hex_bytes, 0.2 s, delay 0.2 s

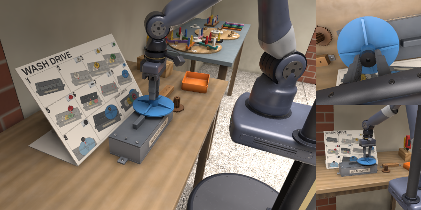R 3 366 689, 0 100 0, -29 0 -96, 29. Base. Camera 493, 2 51 86, 100 -4 0

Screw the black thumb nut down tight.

7FF80080080F814D1DFFF800800800
